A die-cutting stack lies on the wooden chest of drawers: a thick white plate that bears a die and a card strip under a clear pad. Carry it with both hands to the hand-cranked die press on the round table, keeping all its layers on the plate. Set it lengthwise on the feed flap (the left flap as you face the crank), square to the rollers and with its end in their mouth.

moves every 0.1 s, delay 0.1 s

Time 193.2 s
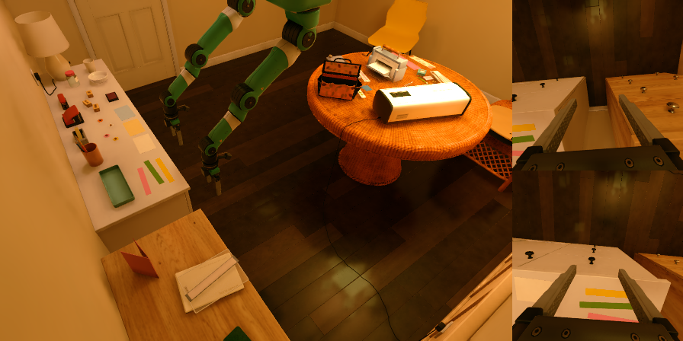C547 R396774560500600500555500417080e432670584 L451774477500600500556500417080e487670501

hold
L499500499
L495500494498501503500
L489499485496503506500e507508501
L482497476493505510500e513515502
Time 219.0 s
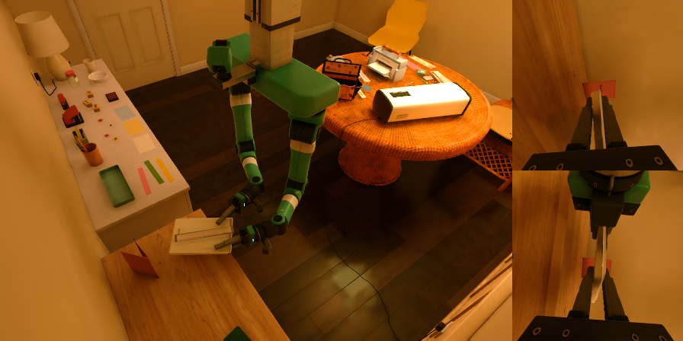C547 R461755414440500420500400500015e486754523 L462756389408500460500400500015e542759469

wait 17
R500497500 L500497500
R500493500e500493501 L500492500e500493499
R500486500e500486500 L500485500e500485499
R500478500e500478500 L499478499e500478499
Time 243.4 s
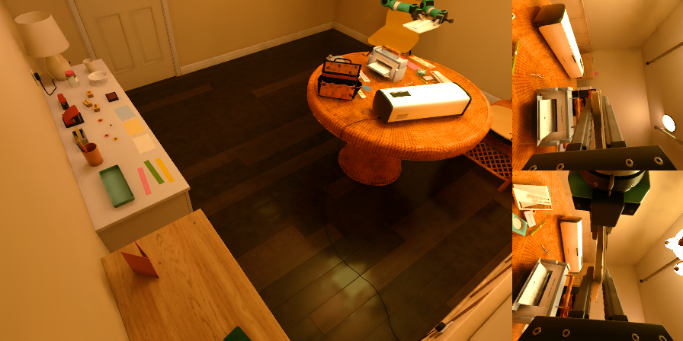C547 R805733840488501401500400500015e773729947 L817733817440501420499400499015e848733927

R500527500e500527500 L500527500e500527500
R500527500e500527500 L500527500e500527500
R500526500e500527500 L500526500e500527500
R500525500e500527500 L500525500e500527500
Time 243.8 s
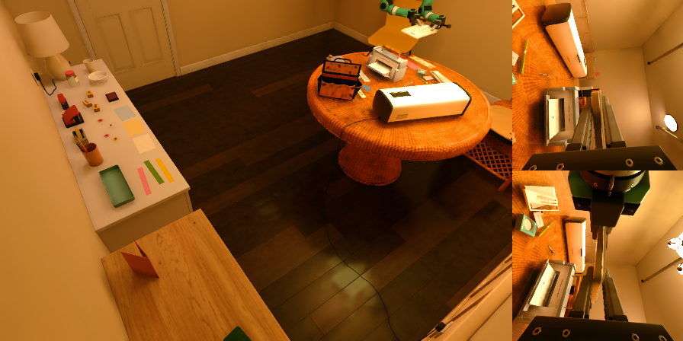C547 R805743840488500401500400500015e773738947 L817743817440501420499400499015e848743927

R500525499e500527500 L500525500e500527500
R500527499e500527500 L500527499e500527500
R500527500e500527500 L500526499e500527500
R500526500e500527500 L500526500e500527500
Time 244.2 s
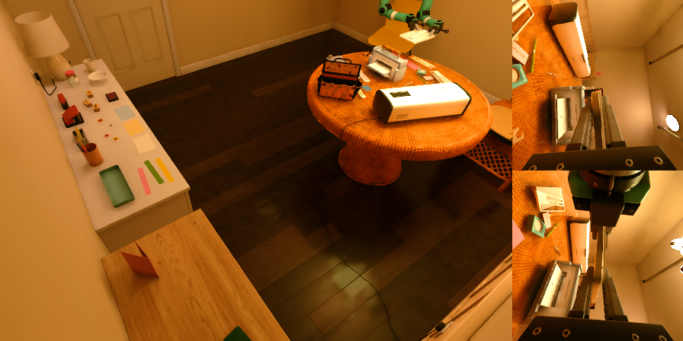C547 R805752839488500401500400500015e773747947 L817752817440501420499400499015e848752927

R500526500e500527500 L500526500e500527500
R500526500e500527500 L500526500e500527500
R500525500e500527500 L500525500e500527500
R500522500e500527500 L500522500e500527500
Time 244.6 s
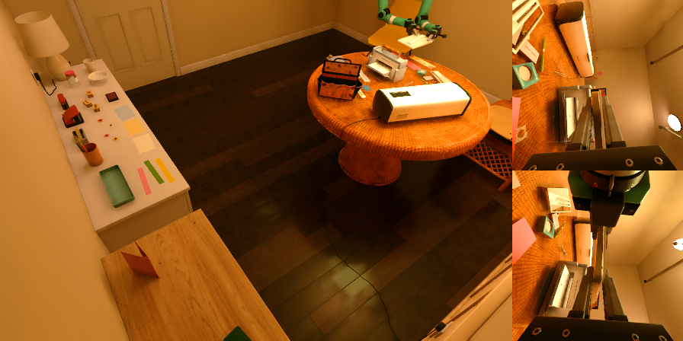C547 R805761840488500401500400500015e773756947 L817761817440501420499400499015e848761927

R500517500e500524500 L500517500e500524500
R500511499e500516500 L500510499e500516499
L500504499
R500501499
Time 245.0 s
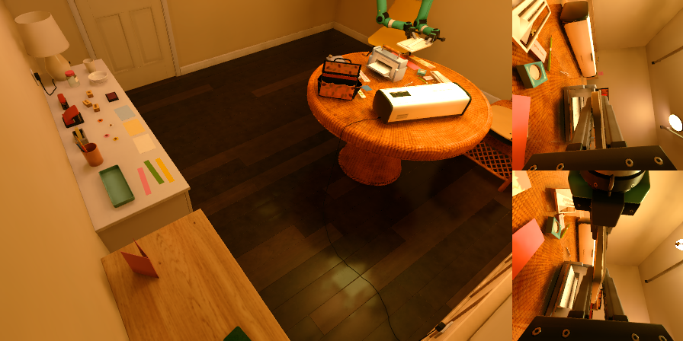C547 R805766840488501401500400500015e773765947 L817767817440501420499400499015e848769927

hold
hold
hold
hold
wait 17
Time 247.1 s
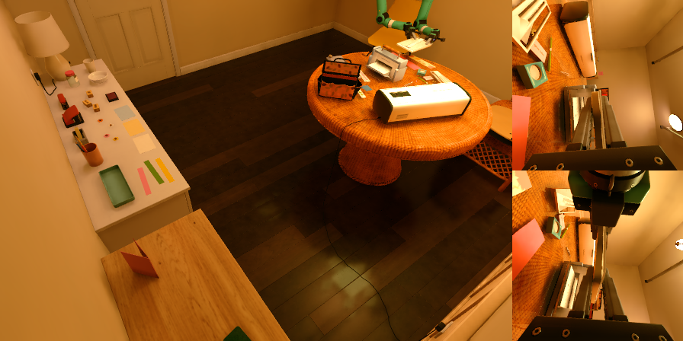C547 R805767839488500401500400500015e773765947 L817767817440501420499400499015e848769927

hold
hold
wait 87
R493511498 L494511498
R486523495500499500500 L487523495500499500500
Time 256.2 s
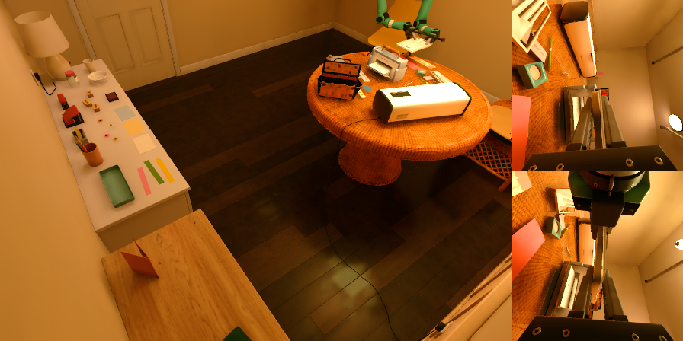C547 R805767839488500401500400500015e773765947 L817767817440501420499400499015e848769927

R478536493 L479536493
R474543491500498500500 L476543492500498500500
R475544491 L476544491
R476541490 L477542491
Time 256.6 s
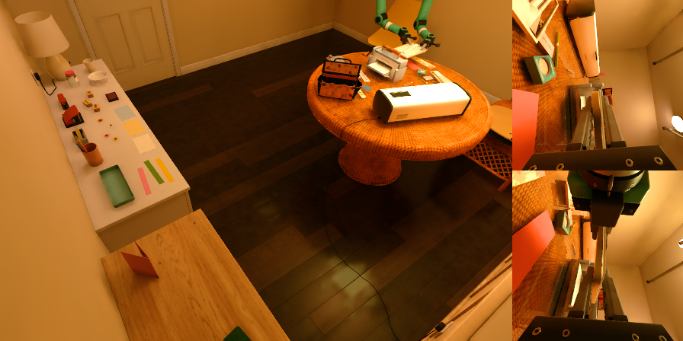C547 R798779837490500401499400500015e770766947 L810779815442500419500400500015e848769926

R479533490 L479534490
R481526489 L481526489
R482516489 L482517489
R483509490 L484510490500500500500
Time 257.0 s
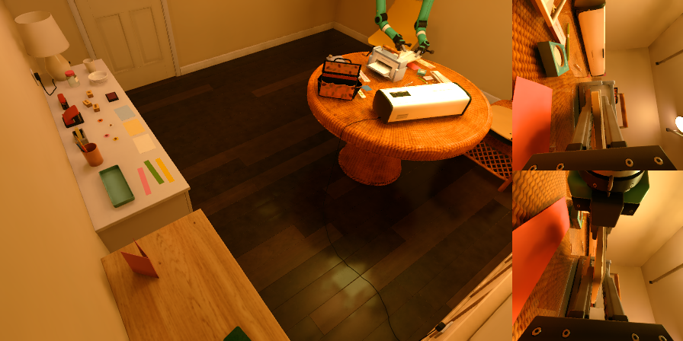C547 R790790834490500400499400500015e769765944 L803790812442501419500400500015e847769920

R486505491500500501500 L486505492
R489503494 L489503494
R493501496 L493501496
hold
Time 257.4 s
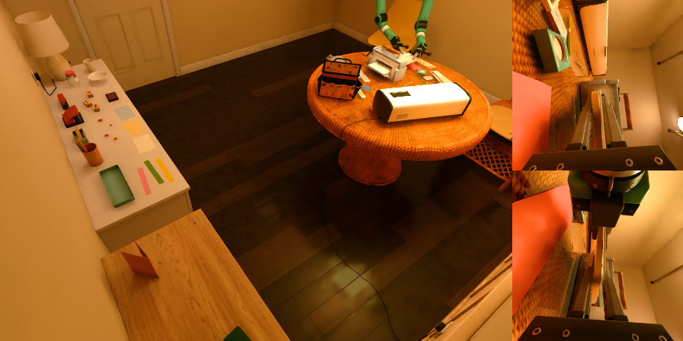C547 R786792831490500400499400500015e768764941 L799792809442501419499400499015e845768915

hold
hold
hold
hold
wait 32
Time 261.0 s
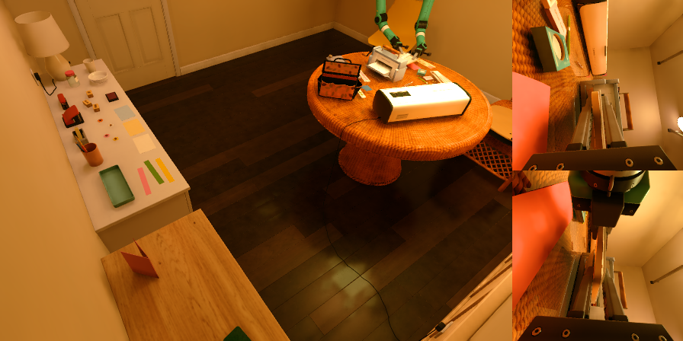C547 R785792831490500400500400500015e768764941 L798792809442501419500400499015e845768914

hold
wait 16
R498500499 L498499499
R496500498 L496499498
R494499496 L494499496
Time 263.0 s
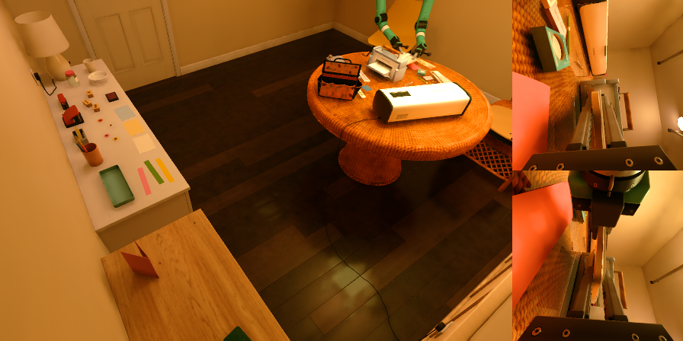C547 R785792831490500400500400500015e768764941 L798792809442501419499400499015e845768914

R494499496 L494499496
R494499496 L494499496
R494500496 L494499496
R493500496 L494499496
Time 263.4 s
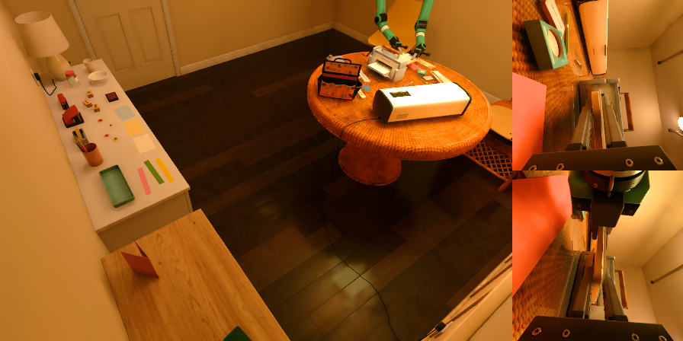C547 R783792829490500400500400500015e767764941 L796792808442501419499400499015e845768913

R493500496 L493499496
R493500496 L494499496
R494500496 L494500496
R494500496 L494500496
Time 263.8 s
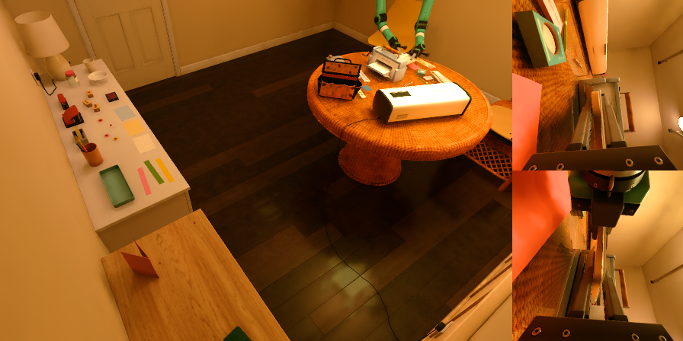C547 R781792828490500400500400500015e766764940 L794792806442501419499400500015e844767911

R493500496 L494500496
R493499496 L493499496
R493499496 L493499496
R493499496 L494499496
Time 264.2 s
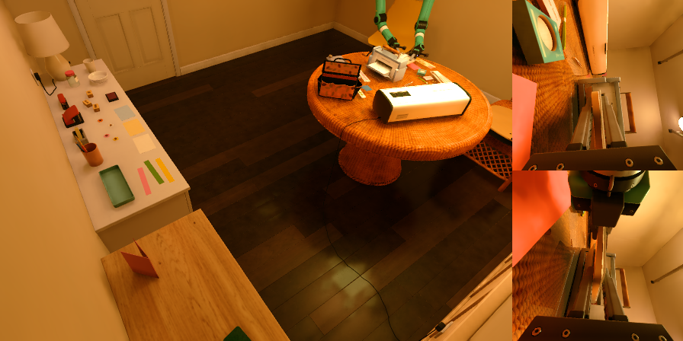C547 R779792827490500400500400500015e766764939 L792792805442501419500400499015e843767909

R494500496 L494499496
R494500496 L494499496
R493500497 L494499496
R493500497 L493499496
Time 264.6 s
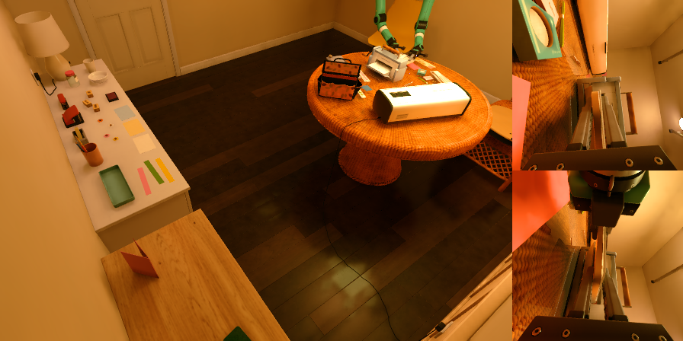C547 R777792826490500400500400500015e765764938 L790792804442501419499400500015e842766907

R493500496 L493500496
R494500496 L494500496
R494500496 L494500496
R494500496 L494500496
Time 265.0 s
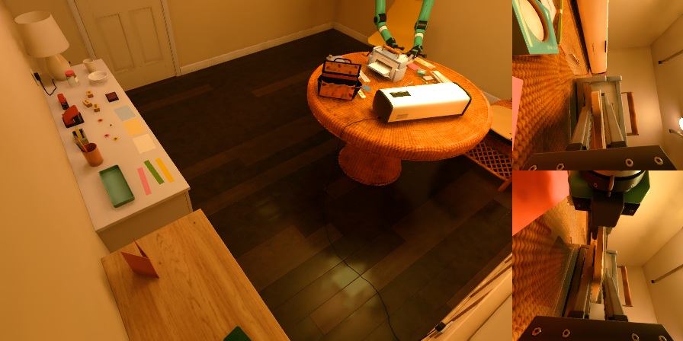C547 R774792824490500400500400500015e764764938 L787792802442501419500400500015e841766905

R493500496 L494500496
R494501497 L494501497
R494501497 L495501497
L496501497
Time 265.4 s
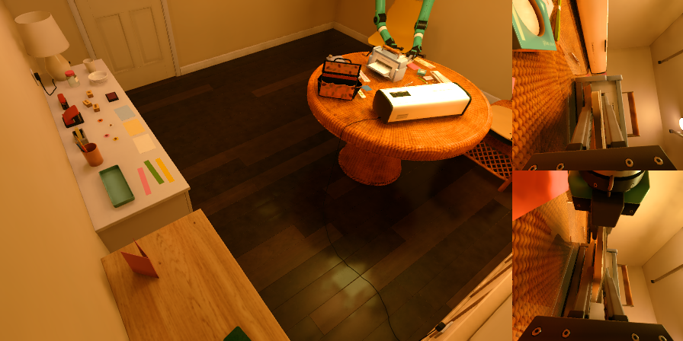C547 R772792823490500400500400500015e764763937 L785792801442500419500400500015e839765904

hold
hold
hold
hold
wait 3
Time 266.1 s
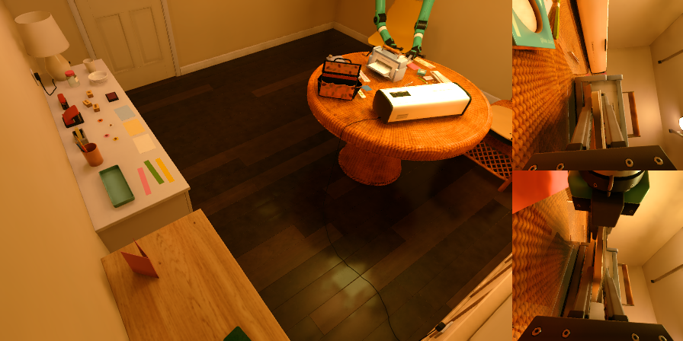C547 R772792823490500400500400500015e764763936 L785792801442500419500400500015e839764902

hold
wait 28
R500500500500500500533 L500500500500500499533
hold
hold
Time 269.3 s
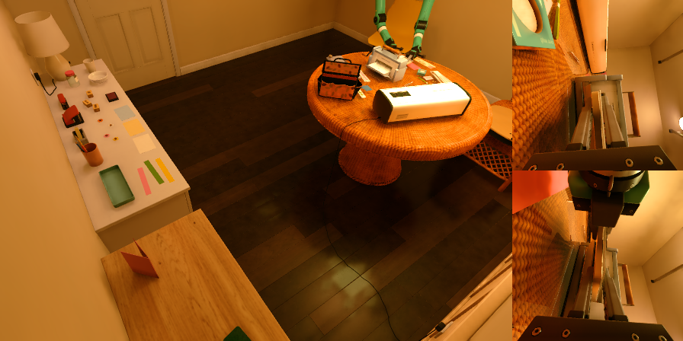C547 R772792823490500400500400500015e764763936 L785792801442500419500400500015e839764902

hold
hold
hold
R500500505 L503500505
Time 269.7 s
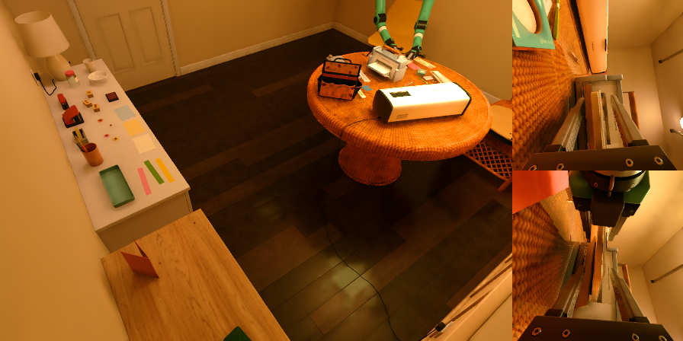C547 R772792823490500400500400500048e764763936 L785792801442500419499400500048e839765903

R501500515 L509500513
R503500528 L516500522
R504501538 L522500530
R504493541 L524493534
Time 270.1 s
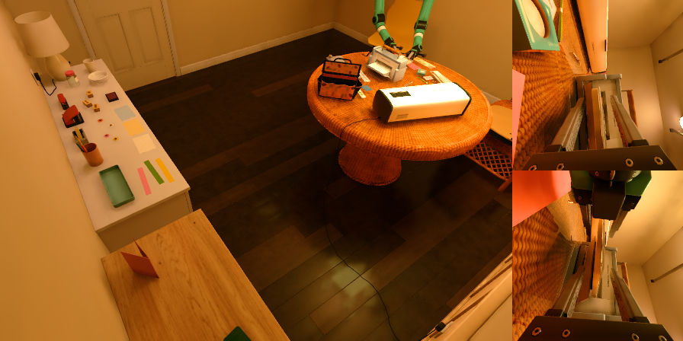C547 R772792828490500400500400500048e763765941 L788792805442501419499400500048e841766907

R503480540 L523480533500500501500
R503465534 L519465528
R502453527 L515452521
R502449519 L512449515
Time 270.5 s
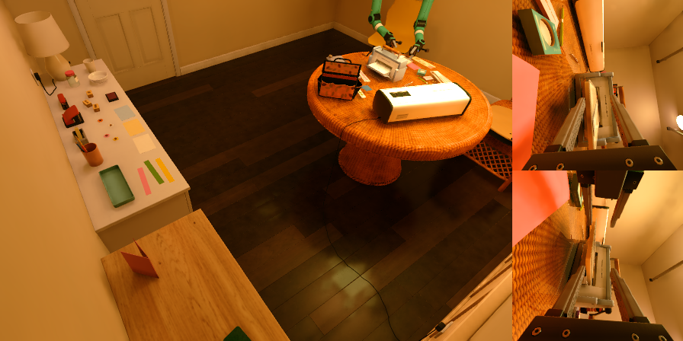C547 R773785841490501400500400499048e759769956 L795785816442501419499400499048e846769922

R502453513 L509453511
R501465509 L506465507
R501480505 L503480504
hold
